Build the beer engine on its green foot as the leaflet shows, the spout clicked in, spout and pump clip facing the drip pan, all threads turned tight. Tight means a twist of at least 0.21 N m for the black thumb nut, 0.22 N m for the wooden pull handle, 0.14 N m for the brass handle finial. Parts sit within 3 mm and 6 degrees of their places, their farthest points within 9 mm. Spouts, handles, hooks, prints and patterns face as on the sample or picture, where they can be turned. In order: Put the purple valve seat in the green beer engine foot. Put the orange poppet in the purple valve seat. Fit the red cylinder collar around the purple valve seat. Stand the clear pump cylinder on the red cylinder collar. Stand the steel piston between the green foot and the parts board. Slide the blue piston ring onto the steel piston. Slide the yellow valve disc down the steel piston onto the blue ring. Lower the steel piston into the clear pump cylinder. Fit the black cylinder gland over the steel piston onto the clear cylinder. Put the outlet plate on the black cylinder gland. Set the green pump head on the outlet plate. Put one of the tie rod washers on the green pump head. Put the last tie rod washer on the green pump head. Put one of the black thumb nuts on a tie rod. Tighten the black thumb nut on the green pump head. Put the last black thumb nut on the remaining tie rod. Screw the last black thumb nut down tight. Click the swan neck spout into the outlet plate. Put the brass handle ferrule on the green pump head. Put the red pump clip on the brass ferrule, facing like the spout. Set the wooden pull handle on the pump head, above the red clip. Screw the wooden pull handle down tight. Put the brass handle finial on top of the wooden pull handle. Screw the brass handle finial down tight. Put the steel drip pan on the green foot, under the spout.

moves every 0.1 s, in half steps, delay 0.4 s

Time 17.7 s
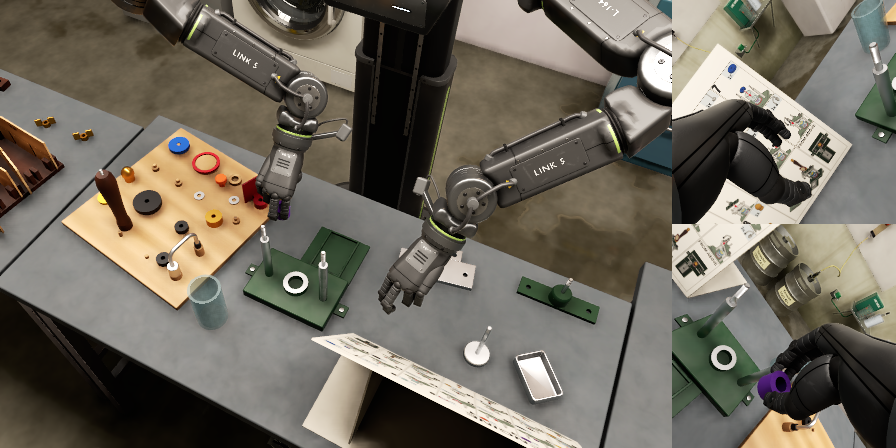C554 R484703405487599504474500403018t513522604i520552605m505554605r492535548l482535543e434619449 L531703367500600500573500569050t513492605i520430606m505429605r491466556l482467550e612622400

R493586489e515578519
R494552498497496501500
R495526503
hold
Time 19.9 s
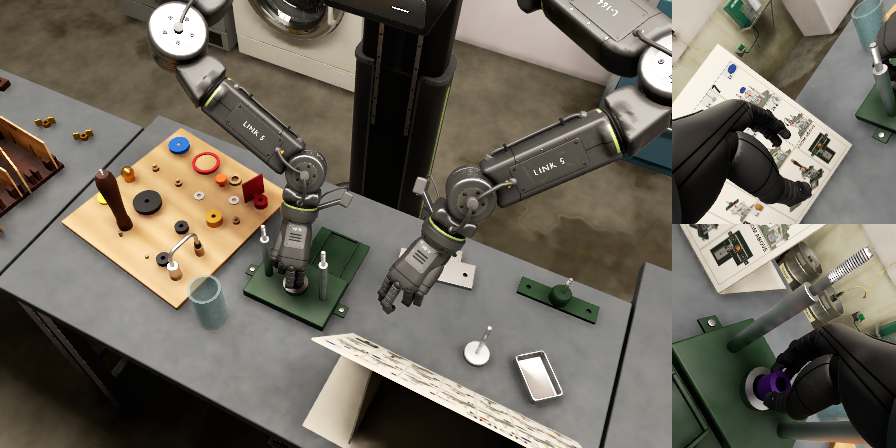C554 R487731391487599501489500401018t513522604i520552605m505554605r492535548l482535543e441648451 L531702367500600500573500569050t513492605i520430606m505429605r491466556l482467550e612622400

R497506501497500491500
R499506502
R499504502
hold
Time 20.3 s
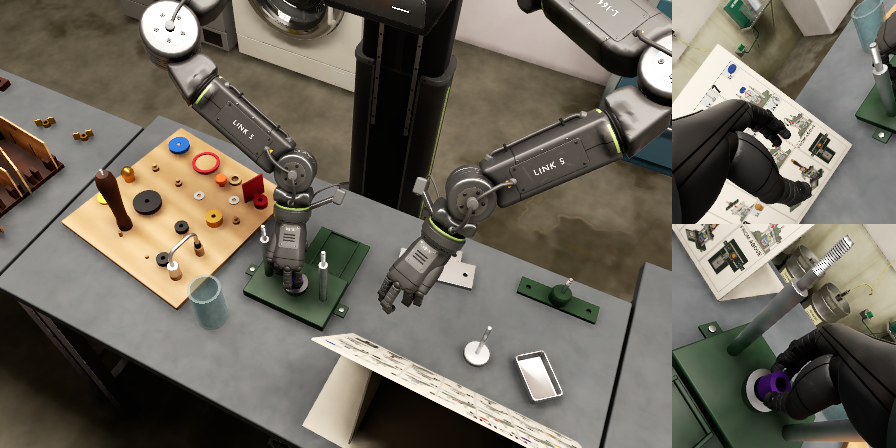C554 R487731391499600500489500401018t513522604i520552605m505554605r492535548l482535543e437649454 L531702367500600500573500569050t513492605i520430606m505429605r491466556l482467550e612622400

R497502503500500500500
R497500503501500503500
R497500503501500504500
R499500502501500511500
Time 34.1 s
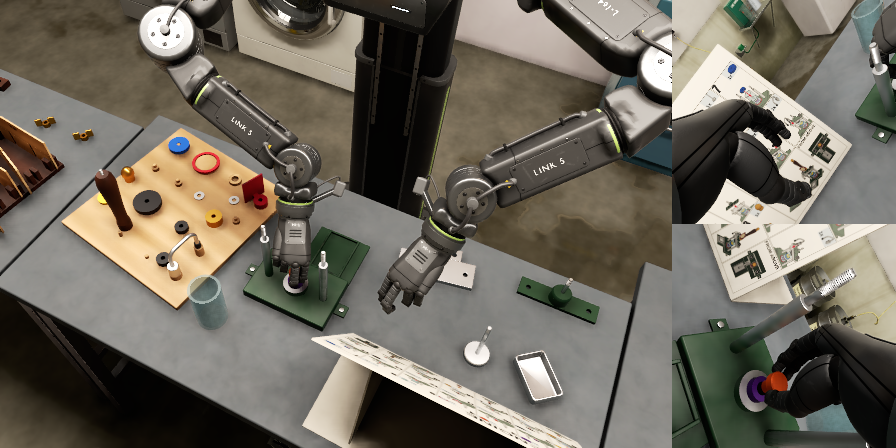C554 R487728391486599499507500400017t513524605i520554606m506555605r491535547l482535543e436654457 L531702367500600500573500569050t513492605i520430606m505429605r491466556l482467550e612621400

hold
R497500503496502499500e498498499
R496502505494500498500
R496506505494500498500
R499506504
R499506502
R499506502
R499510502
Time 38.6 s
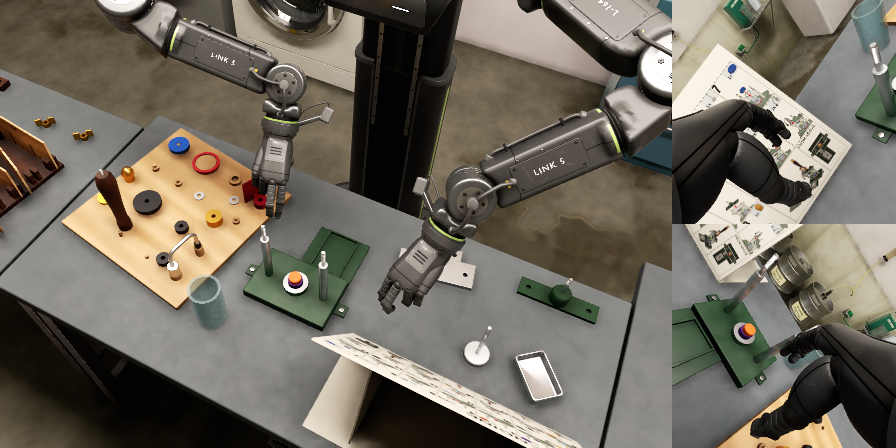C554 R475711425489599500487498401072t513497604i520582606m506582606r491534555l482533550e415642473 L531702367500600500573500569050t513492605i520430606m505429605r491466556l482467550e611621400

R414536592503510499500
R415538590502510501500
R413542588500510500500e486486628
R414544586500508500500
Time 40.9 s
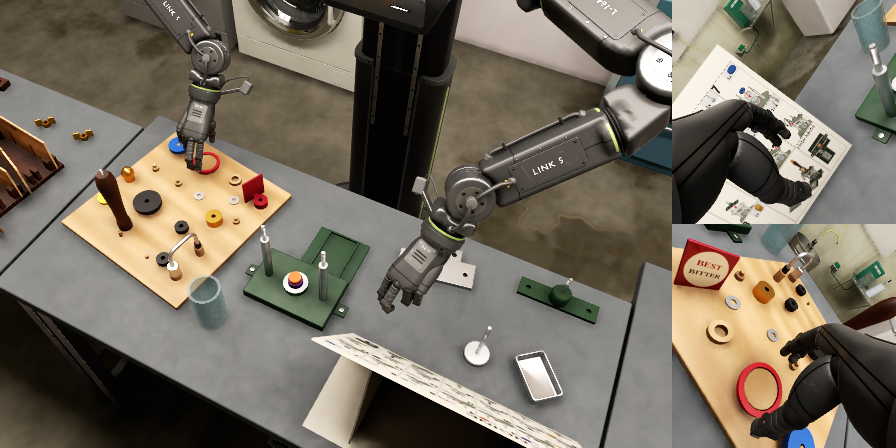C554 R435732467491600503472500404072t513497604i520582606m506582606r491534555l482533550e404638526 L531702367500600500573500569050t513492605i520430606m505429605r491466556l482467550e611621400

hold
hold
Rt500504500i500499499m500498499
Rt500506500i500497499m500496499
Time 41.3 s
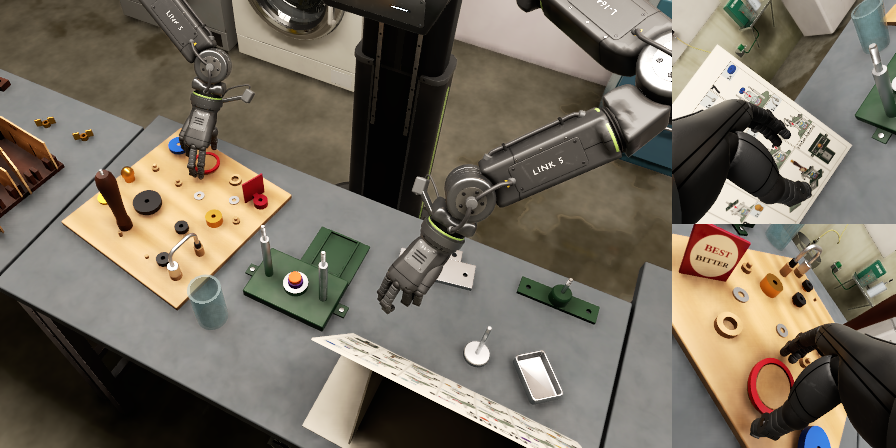C554 R435738466491600502472499404072t513497604i520582606m506582606r491534555l482533550e404641523 L531702367500600500573500569050t513492605i520430606m505429605r491466556l482467550e611621400

R500500500t500506500i500496500m500495500
Rt500506500i500494500m500495500
Rt500506500i500494500m500495500
Rt500506500i500495500m500495500
Rt500505500i500494500m500495500
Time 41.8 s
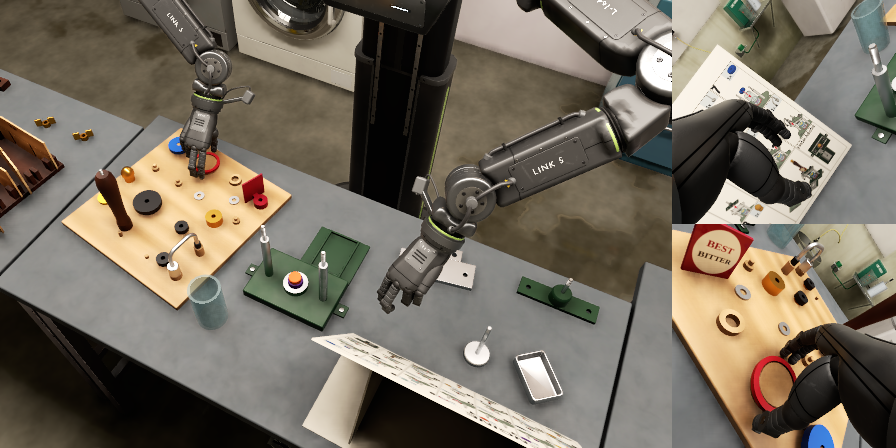C554 R435739467491600502472499404063t513502604i520579605m506578605r491534555l482533550e404642523 L531702367500600500573500569050t513492605i520430606m505429605r491466556l482467550e611621400

Rt500503500i500498500m500499500
Rt500508500i500497500m500498500r500500499
Rt500513499i499495500m500496499r500500497l500500498
R501496503t501514499i499494500m499494499l501500498
R501488503i499493500m499493499
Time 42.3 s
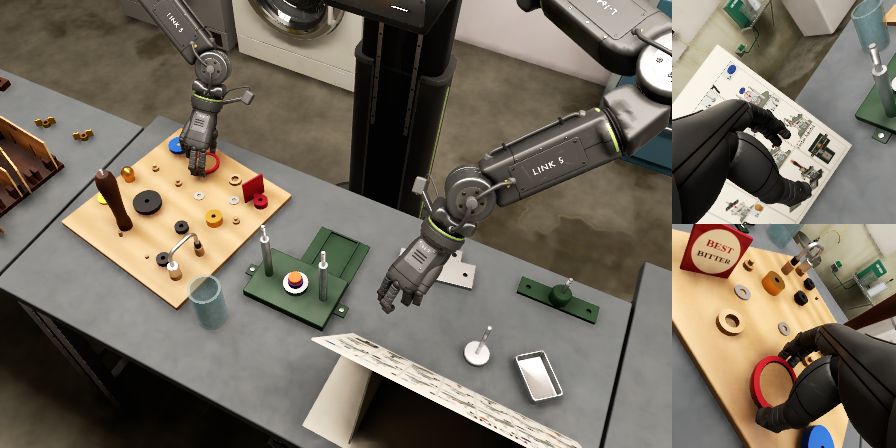C554 R435739466491600502472499404054t513506604i520573605m506573605r491534555l482533550e404642522 L531702367500600500573500569050t513492605i520430606m505429605r491466556l482467550e611621400

R502476501r500500498l501501498
R509456492r500500498
R520438483r500500498l500500498
R546434462500498500500
R567438442t500513499r500500498l500500498e495508444
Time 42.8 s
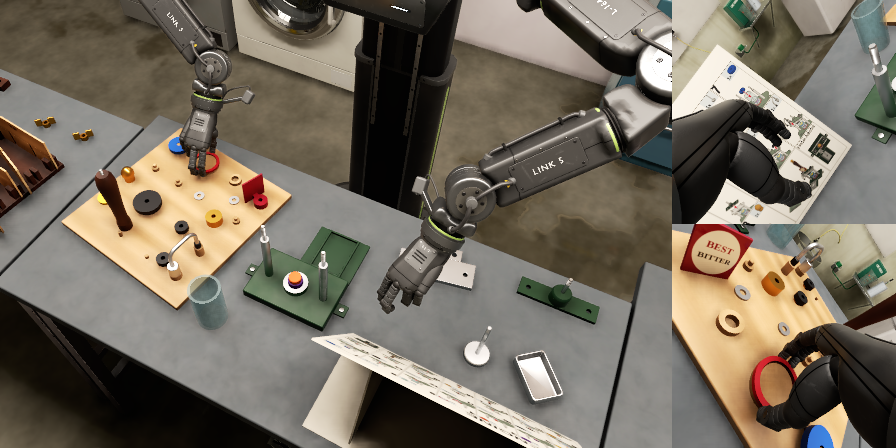C554 R435738467491600502472499404053t513508604i520573605m505573605r492534553l482533548e404641523 L531702367500600500573500569050t513492605i520430606m505429605r491466556l482467550e611621400

R583444426500496500500
R589448417500496500500
R591454413500494500500m501494499r500501499l500501499
R591458413e524530373
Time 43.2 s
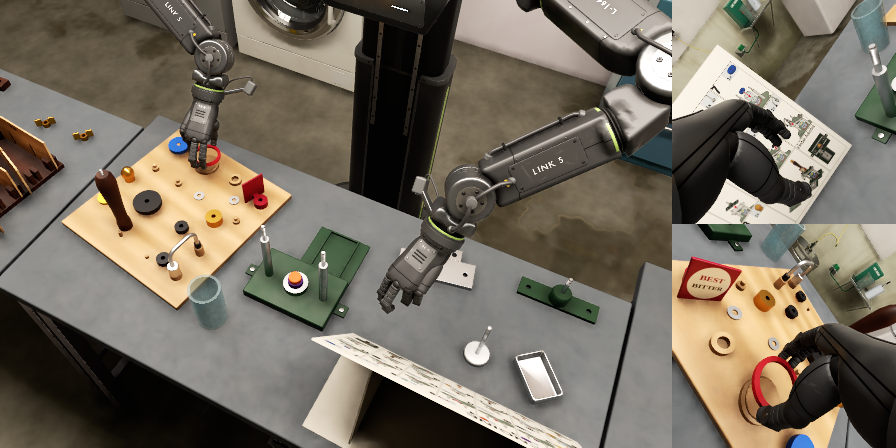C554 R440728462491600502472499404052t513508604i520572605m505573605r492533550l482534545e403639521 L531702367500600500573500569050t513492605i520430606m505429605r491466556l482467550e611621400

R591462412501494498500e533526370
R590464409e541520370
R587464406500494500500r500501499l500500499e548514375
R585464405498494499500e556494371
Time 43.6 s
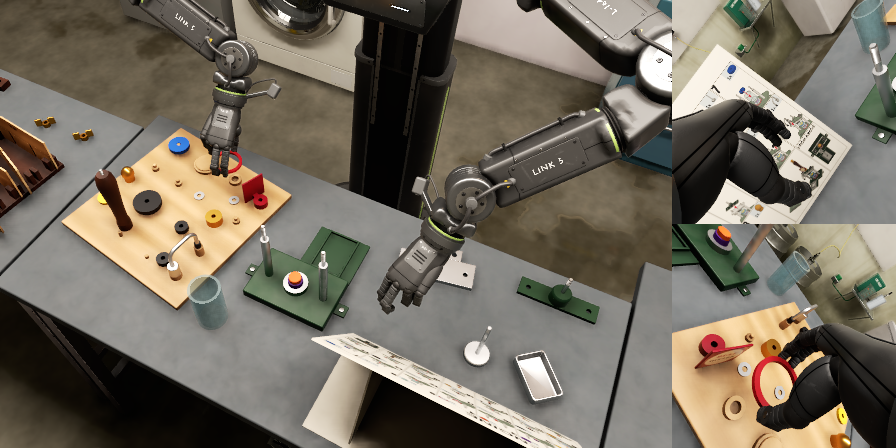C554 R453720450491600502474500403052t513508604i520572605m505573605r492534549l482534544e404643508 L531702367500600500573500569050t513492605i520430606m505429605r491466556l482467550e611621400

R582464402498494499500e560472370
R576464398498494499500e563466382
R569464394500492500500e563470401
R561468394500492500500e562478419
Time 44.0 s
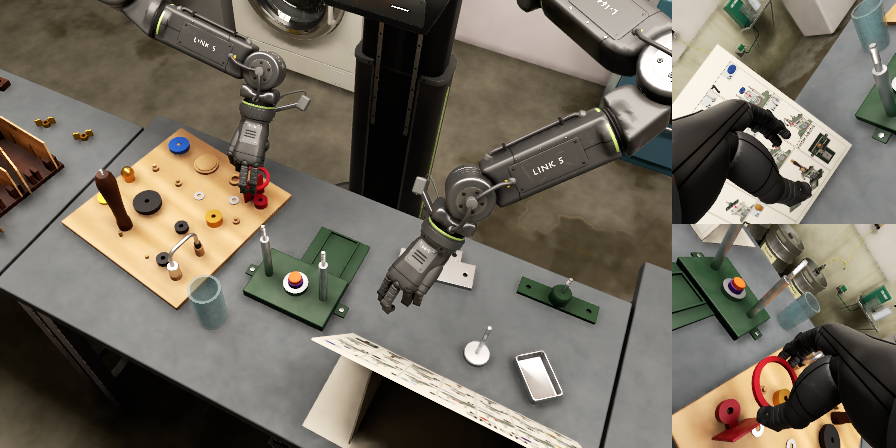C554 R470714432491600502478500403052t513508604i520572605m506573605r492535548l482535543e413647480 L531702367500600500573500569050t513492605i520430606m505429605r491466556l482467550e611621400

R549484400498492499500
R532510412498492499500
R517552428498492499500
R503588444e540542486
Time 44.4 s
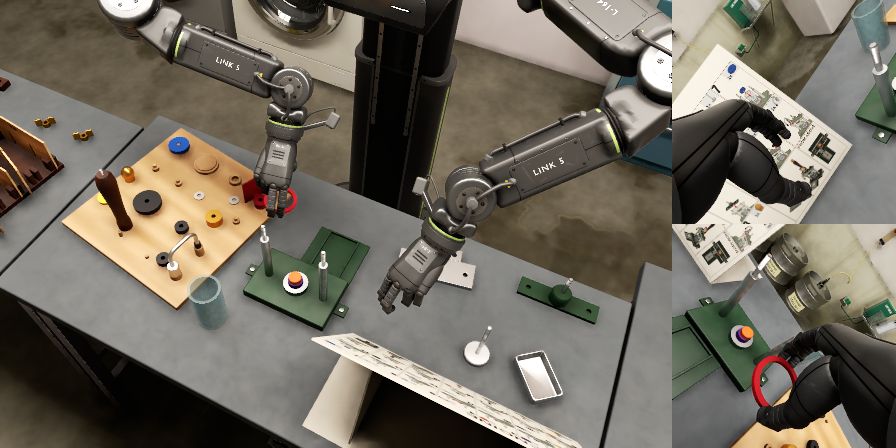C554 R482708416491600502481500402052t513508604i520572605m506573605r492535547l481535543e422643465 L531702367500600500573500569050t513492605i520430606m505429605r491466556l482467550e611621400

R493612456498494499500e540552494
R488616465498494499500e538554500
R488600477
R489576488
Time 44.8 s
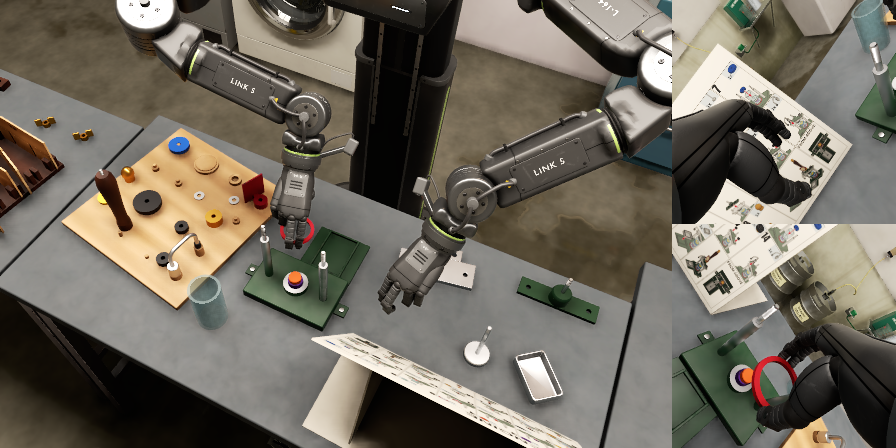C554 R489711398491600502486501401052t513508604i520572605m506573605r492535547l481535543e433645455 L531702367500600500573500569050t513492605i520430606m505429605r491466556l482467550e611621400

R492546498
hold
R497508503
hold
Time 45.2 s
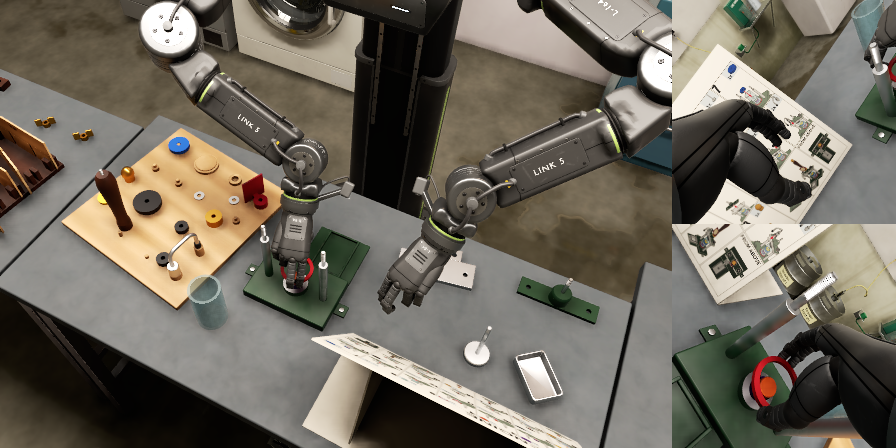C554 R488728392491600502488501401052t513508604i520572605m506573605r492535547l481535543e438652454 L531702367500600500573500569050t513492605i520430606m505429605r491466556l482467550e611621400

hold
hold
hold
hold
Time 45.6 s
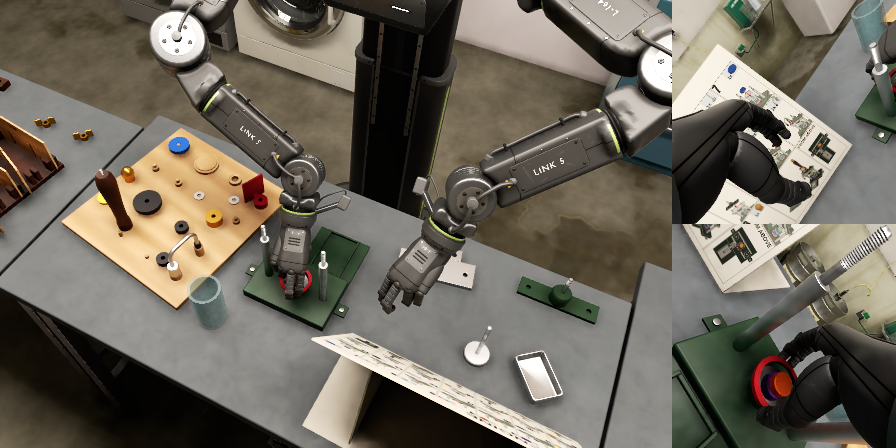C554 R487734391491600501489500401052t513508604i520572605m506573605r492535547l481535543e440655455 L531702367500600500573500569050t513492605i520430606m505429605r491466556l482467550e611621400

R497498503
hold
hold
R499498504
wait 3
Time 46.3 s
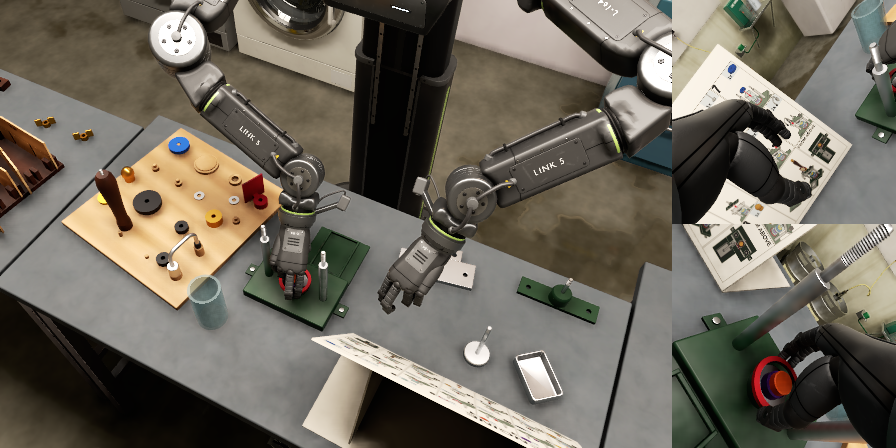C554 R487734391491600501489500401052t513508604i520572605m506573605r492535547l481535543e439655455 L531702367500600500573500569050t513492605i520430606m505429605r491466556l482467550e611621400

R499502502
R501504503499500497500
R501506503
R501506504
R499508504
R499508504
R499510502
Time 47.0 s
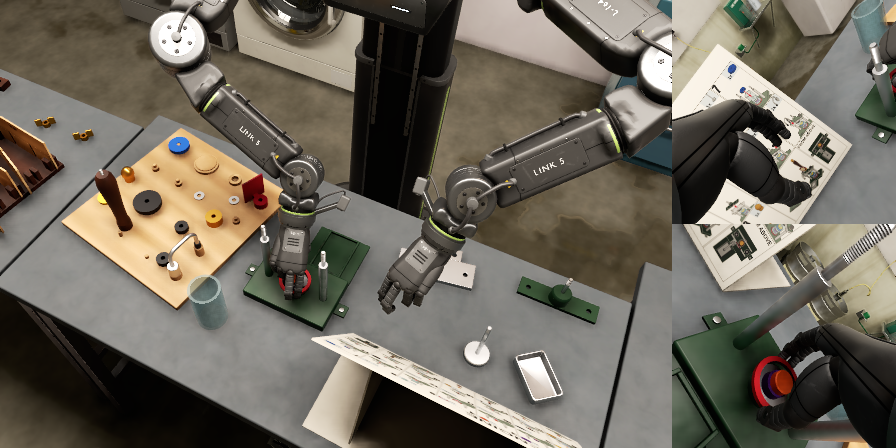C554 R487735391492600501489500401052t513508604i520572605m506573605r492535547l481535543e439656456 L531702367500600500573500569050t513492605i520430606m505429605r491466556l482467550e611621400

R499510502t502513499m500494500r499501499
R499508502
hold
hold
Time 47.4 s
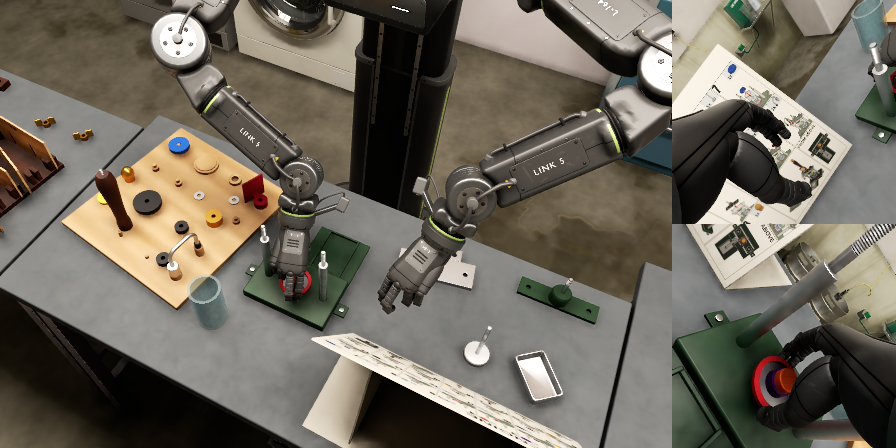C554 R487736391492600500489500401052t513508604i520572605m506573605r492535547l481535543e440657456 L531702367500600500573500569050t513492605i520430606m505429605r491466556l482467550e611621400

hold
Rt500510500i499495500m500495500
Rt500503500i500498500m500498500
Rt500499500i500501500m500501500
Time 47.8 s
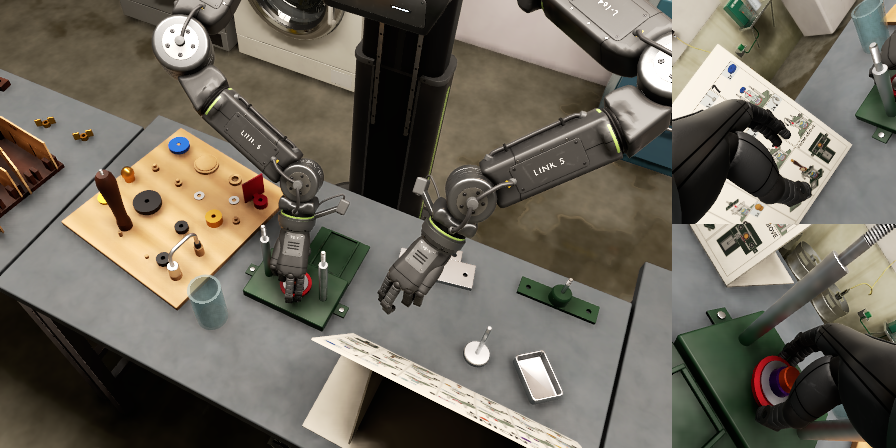C554 R487737391492600500489500401052t514508604i520572605m506573605r491536547l481535543e440657456 L531702367500600500573500569050t513492605i520430606m505429605r491466556l482467550e611621400

Rt500499500i500502500m500502500
Rt500499500i500502500m500502500
Rt500498500i500502500m500503500
Rt500494500i500505500m500505500r500499501l500500501
Rt500492500i500506500m500506500
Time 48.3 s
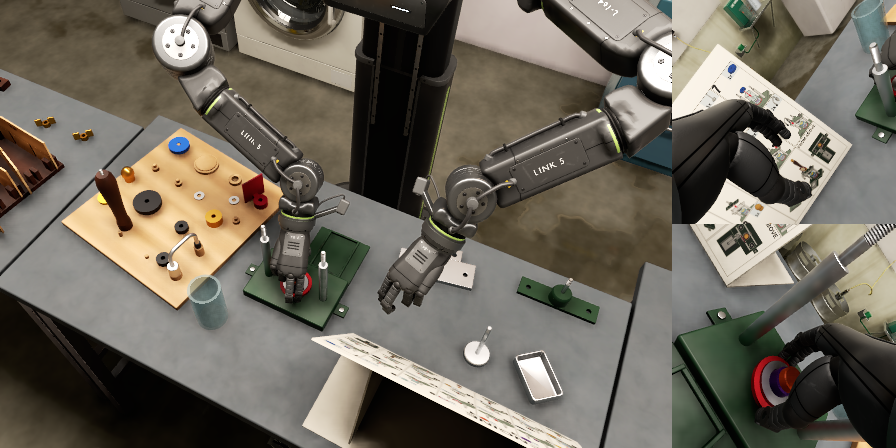C554 R487737391492600500489500401056t514506604i520574605m506574606r491536547l481535543e440657456 L531702367500600500573500569050t513492605i520430606m505429605r491466556l482467550e611621400

Rt499494500m500504500r500500504l501498504
Rr500499503l501497504
R499496502r500499506l501499504
R501476498l500500503
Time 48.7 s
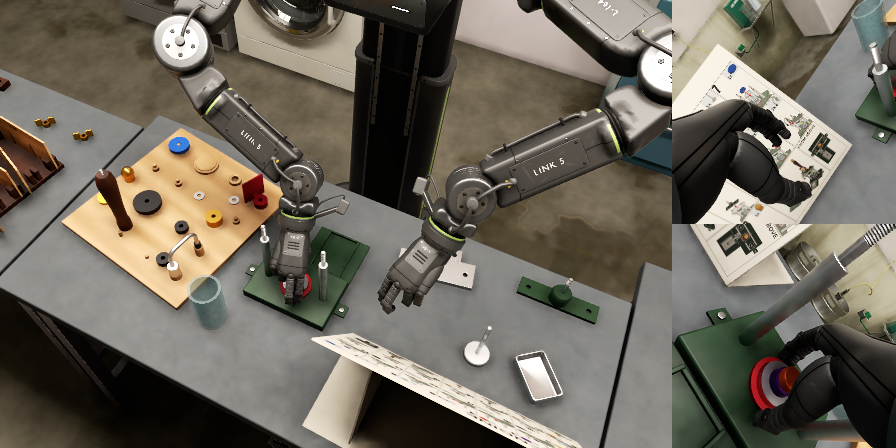C554 R487737391492600500489500401064t514502605i520578605m506578606r491535547l481535543e440657456 L531702367500600500573500569050t513492605i520430606m505429605r491466556l482467550e611621400

R499454491500498500500t500498500i500502500m500502500r500500504e489470488
R491428468499494497500e485450481
R482414446499490496500i500502500l501500501
R452418432500486494500
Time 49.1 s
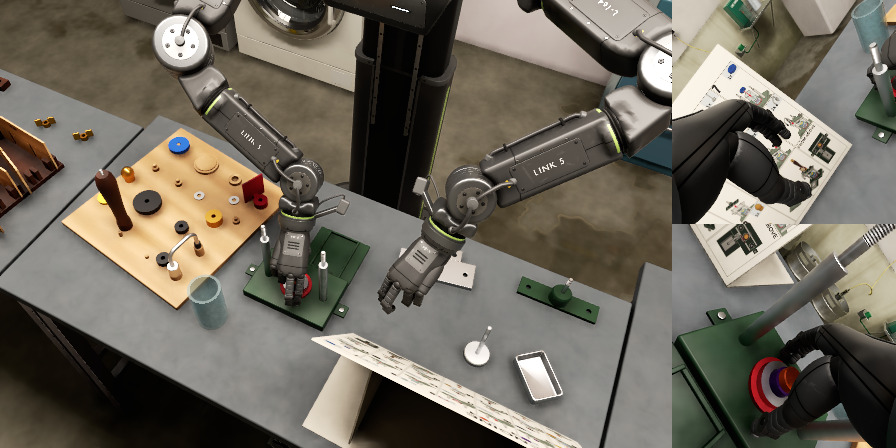C554 R487737391492600500489500401071t513497604i520581605m506581606r491534553l482533548e440657456 L531702367500600500573500569050t513492605i520430606m505429605r491466556l482467550e611621400

R423432433500484494500
R394448451501484492500
R375460471500486494500e443450526
R366466491500488494500e438450535
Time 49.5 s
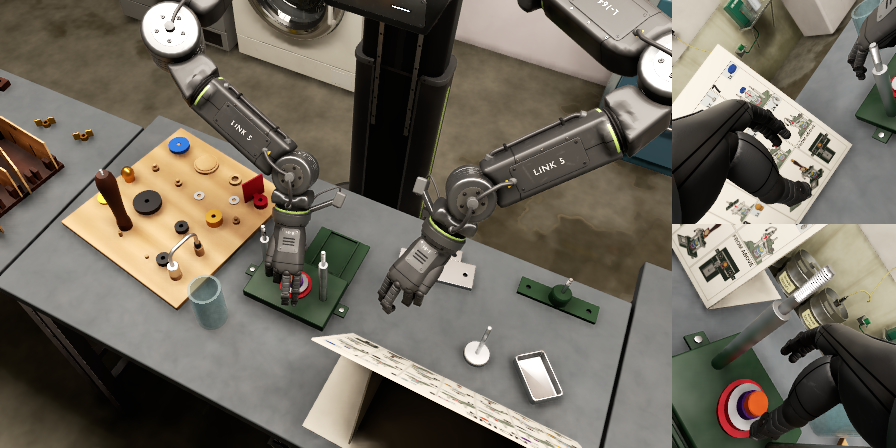C554 R484724383494600500494500400075t513495604i520583605m506583606r491534555l482533550e437648453 L531702367500600500573500569050t513492605i520430606m505429605r491466556l482467550e611621400

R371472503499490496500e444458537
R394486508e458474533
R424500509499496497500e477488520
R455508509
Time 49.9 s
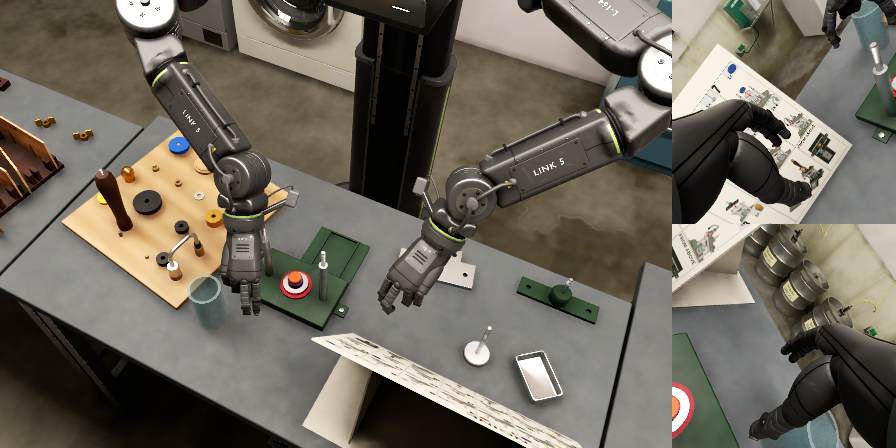C554 R468717376498600500502500400075t513495604i520584605m506583606r491534555l482533550e430641455 L531702367500600500573500569050t513492605i520430606m505429605r491466556l482467550e611621400

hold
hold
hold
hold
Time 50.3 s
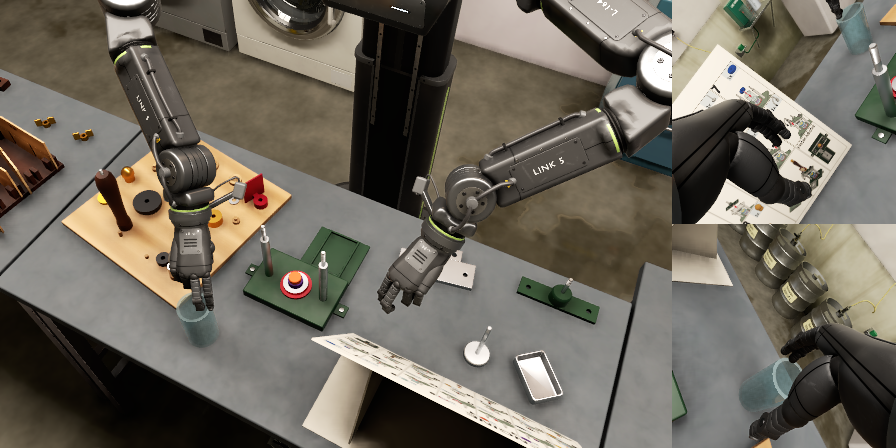C554 R450715377500600500506500400075t513495604i520584605m506583606r491534555l482533550e422636461 L531702367500600500573500569050t513492605i520430606m505429605r491466556l482467550e612622400

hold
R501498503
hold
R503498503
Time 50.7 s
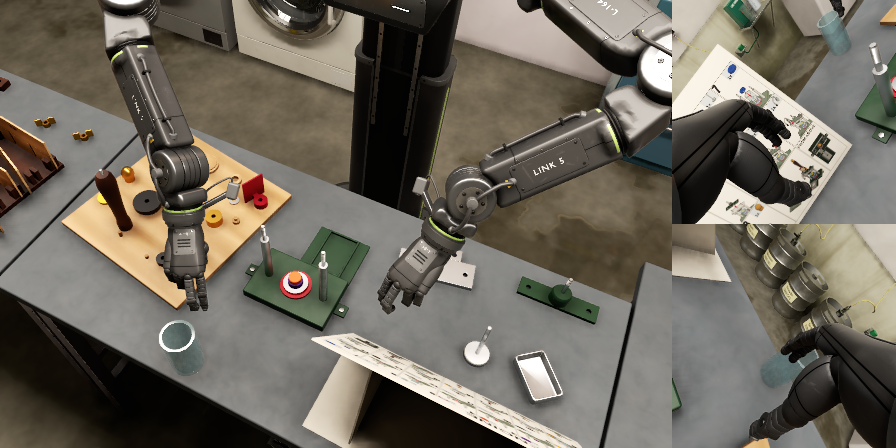C554 R449715377500600500506500400075t513495604i520584605m506583606r491534555l482533550e421635462 L531702367500600500573500569050t513492605i520430606m505429605r491466556l482467550e612621400

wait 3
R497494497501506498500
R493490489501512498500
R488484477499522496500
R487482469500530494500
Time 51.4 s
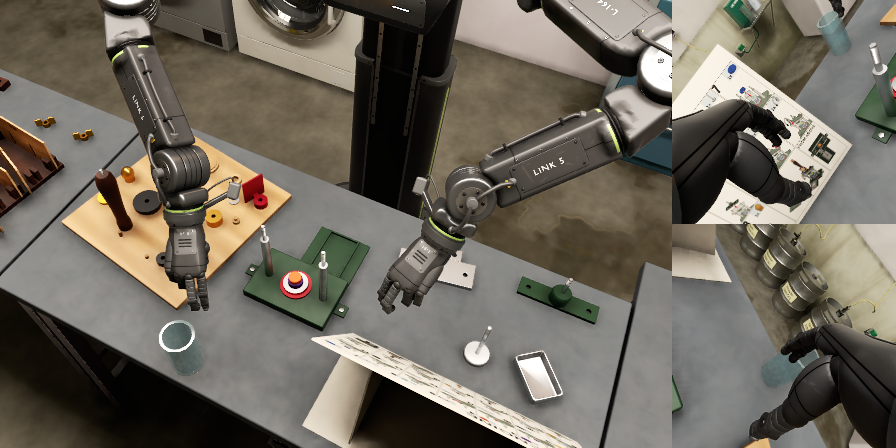C554 R449715377500600500506500400075t513495604i520584605m506583606r491534555l482533550e421636462 L531702367500600500573500569050t513492605i520430606m505429605r491466556l482467550e612621400

R484486464498536493500
R484490459498540493500
R484494459498542493500
R484496459498542493500
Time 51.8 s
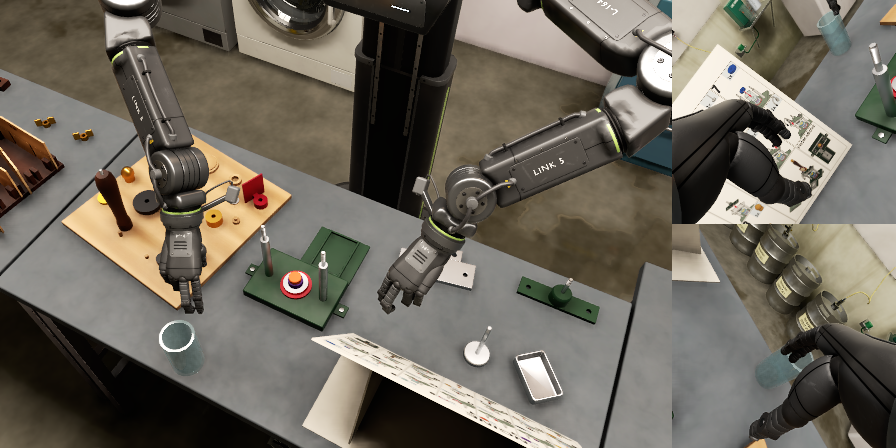C554 R448714375502600500498500400075t513495604i520584605m506583606r491534555l482533550e422636461 L531702367500600500573500569050t513492605i520430606m505429605r491466556l482467550e612621400

R483498461496540492500
R483500461496540492500
R483502461496540494500
R484508464496538494500
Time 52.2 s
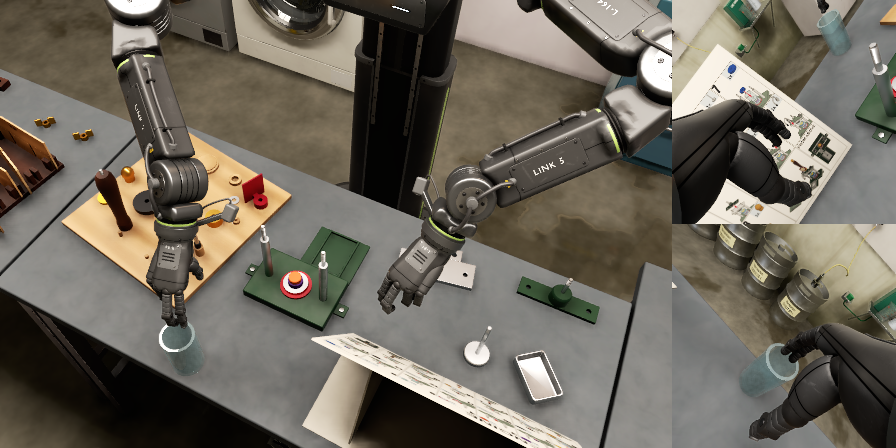C554 R445712366507600499471501404075t513495604i520584605m506583606r491534555l482533550e428638456 L531702367500600500573500569050t513492605i520430606m505429605r491466556l482467550e612621400

R486514470495530496500
R490516480497522497500
R495514490
R497506497498506499500
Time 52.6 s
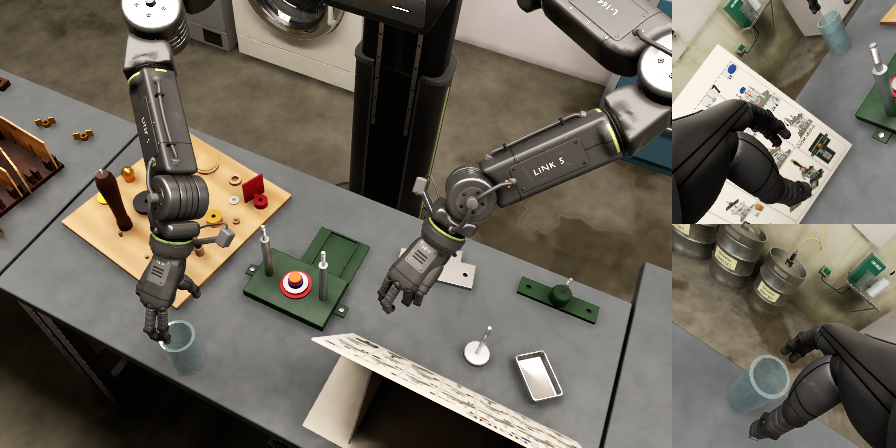C554 R442713359510599495449501414075t513495604i520584605m506583606r491534555l482533550e436641451 L531702367500600500573500569050t513492605i520430606m505429605r491466556l482467550e612621400

hold
hold
hold
hold
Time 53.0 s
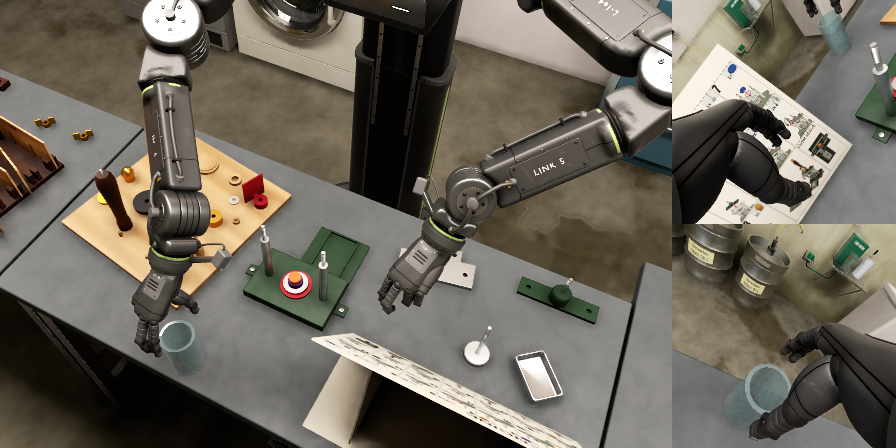C554 R441715355511599493441501419075t513495604i520584605m506583606r491534555l482533550e441644449 L531702367500600500573500569050t513492605i520430606m505429605r491466556l482467550e612621400

R501510504
R500522506
R500532506
R501534504
R501528504
R501522504
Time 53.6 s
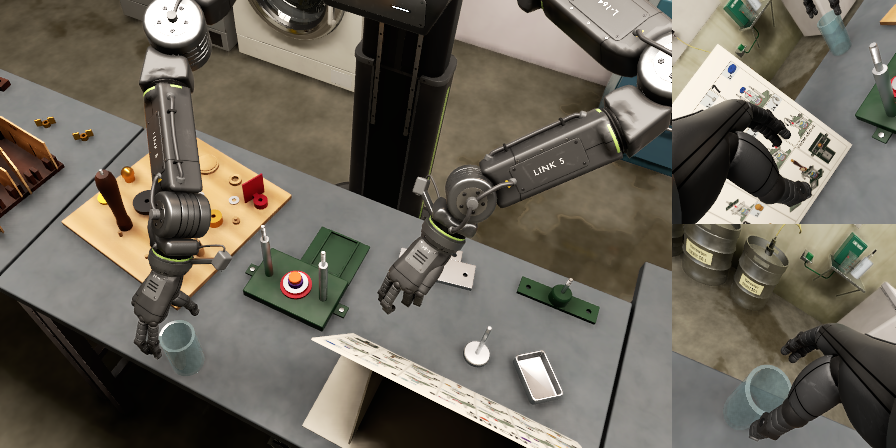C554 R441716355511599492441500419075t513495604i520584605m506583606r491534555l482533550e442644448 L531702367500600500573500569050t513492605i520430606m505429605r491466556l482467550e612621400

hold
hold
hold
Rt500503500i500497500m500498500
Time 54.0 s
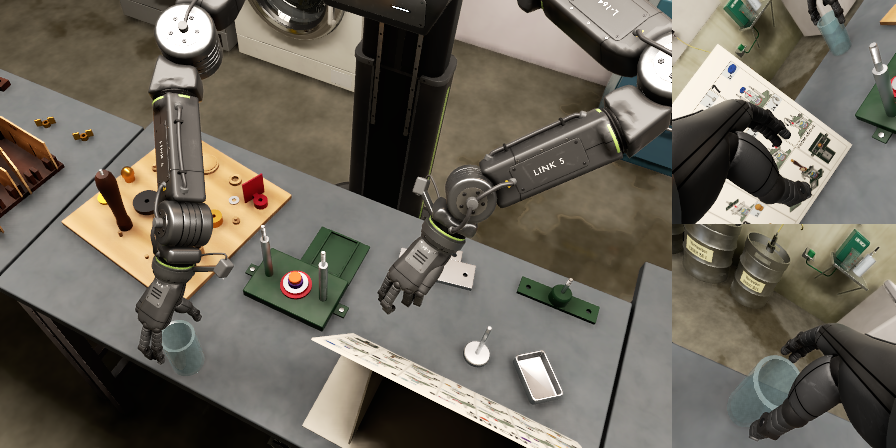C554 R441722355511599492441500419075t513495604i520584605m506583606r491534555l482533550e447649448 L531702367500600500573500569050t513492605i520430606m505429605r491466556l482467550e612621400

Rt500505500i500495500m500496500
Rt500505500i500495500m500496500
Rt500505500i500495500m500496500
Rt500505500i500495500m500496500
Rt500505500i500495500m500495500
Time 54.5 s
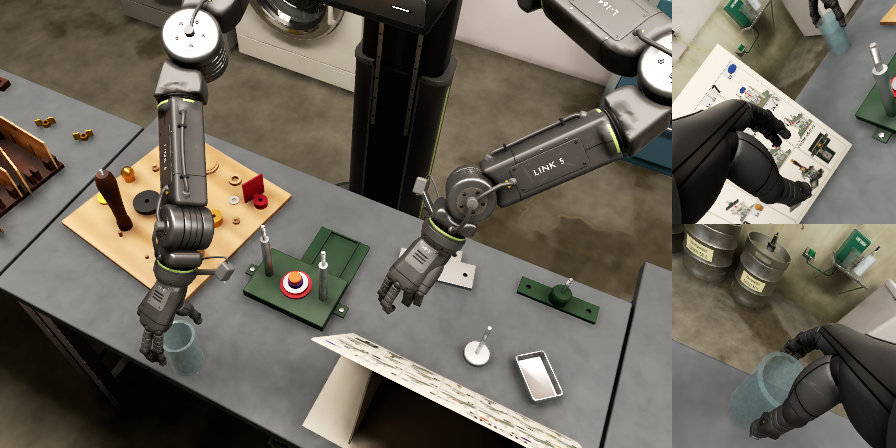C554 R441724355511599492441500419070t513498605i520580605m506581606r491534555l482533550e448649448 L531702367500600500573500569050t513492605i520430606m505429605r491466556l482467550e612621400

Rt500505500i500495500m500495500
Rt500505500i500495500m500495500
Rt500504500i500495500m500495500
Rt500501500i500499500m500499500
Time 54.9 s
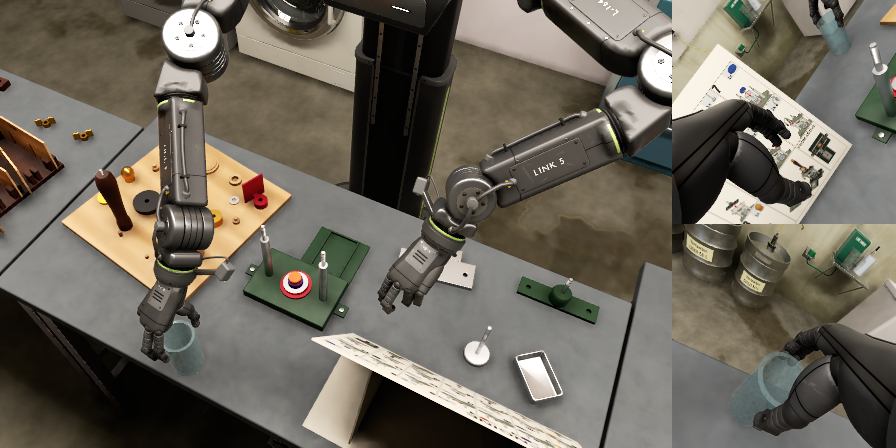C554 R441724355511599492441500419058t513504605i520574605m506576606r491534555l482533550e448649448 L531702367500600500573500569050t513492605i520430606m505429605r491466556l482467550e612621400

Rt500507500i499497500m500498499r500500499
Rt500513499i499495500m500495499r500500497l500500498
R498496506t501517499i499493500m500493499
R501486504i500492500l501500498
R505474504i500491500m499491499r500500498l501501498
R527460507500492500500r500500498e470470503
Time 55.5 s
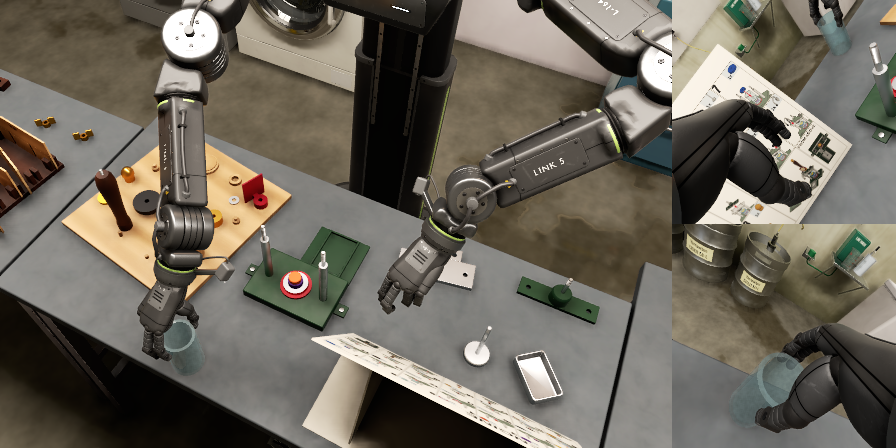C554 R441724355511599492441500419052t513507604i520571605m506572605r491534554l482533549e448649448 L531702367500600500573500569050t513492605i520430606m505429605r491466556l482467550e612621400

R551452512500484500500t501516498i499491499r500500498l500500498e461462504
R583452522500474500500e460462506
R605458532500466500500r500500498l500500498e466468508
R616462545500460500500e467472511
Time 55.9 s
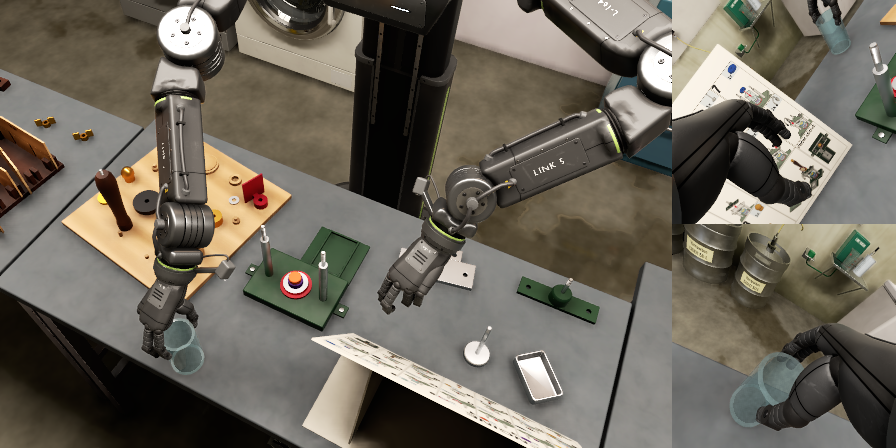C554 R442721355511599492441500419051t513508605i520571606m505572605r491534552l483534547e447648448 L531702367500600500573500569050t513492605i520430606m505429605r491466556l482467550e612621400

R616464556501456498500e466472514
R610464571501454498500m500493499r500501498l500501499e464474516
R600466582501454498500e463472518
R589466596501454498500
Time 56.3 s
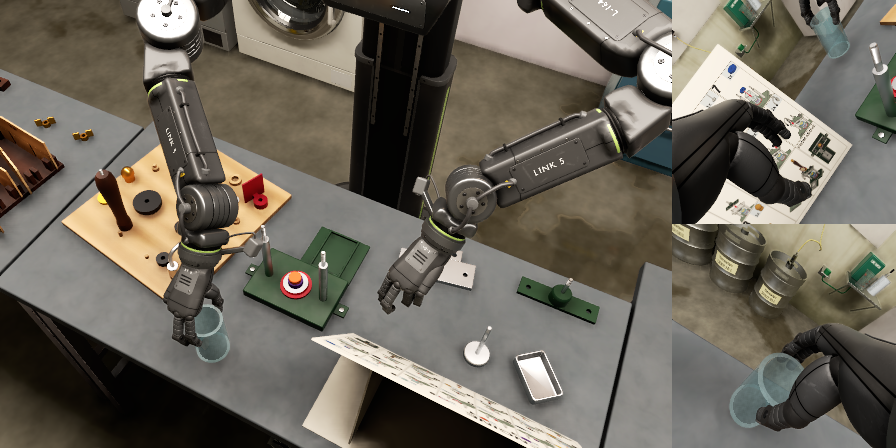C554 R456714358512599493454499411051t513507605i520570605m505571605r492534550l482534545e439642449 L531702367500600500573500569050t513492605i520430606m505429605r491466556l482467550e612621400

R578472605501456498500
R564494609503460499500
R550520600503466499500
R533540575503476499500
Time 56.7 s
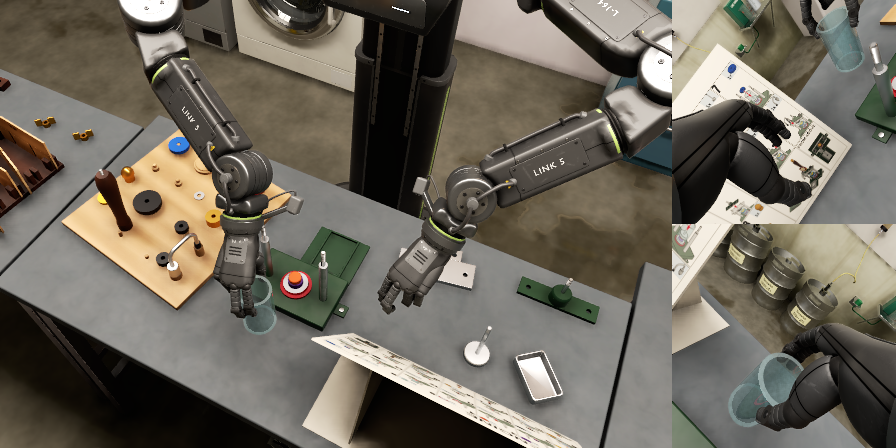C554 R475708370513599496479499402051t513507605i520570605m505571605r492535548l482534543e433637452 L531702367500600500573500569050t513492605i520430606m505429605r491466556l482467550e612621400

R519548546501484498500e496526511
R508534521
R501518509
hold
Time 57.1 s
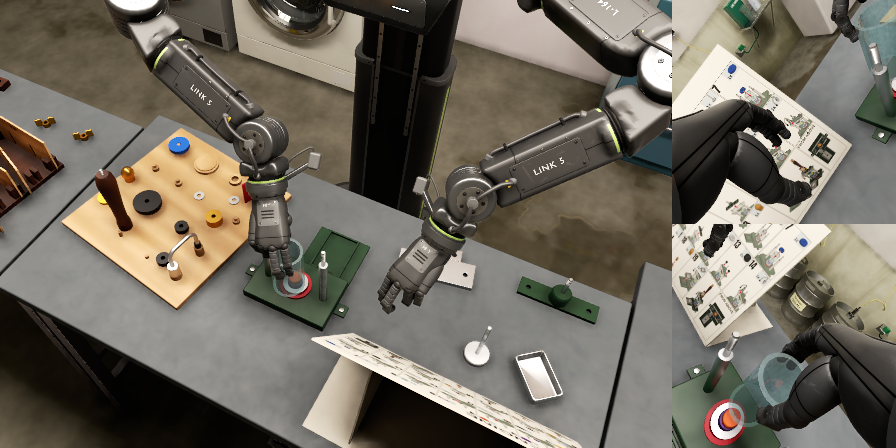C554 R485708387513599500501500400051t513507605i520570605m505571605r492535548l482535543e426636457 L531702367500600500573500569050t513492605i520430606m505429605r491466556l482467550e612621400

hold
hold
hold
hold
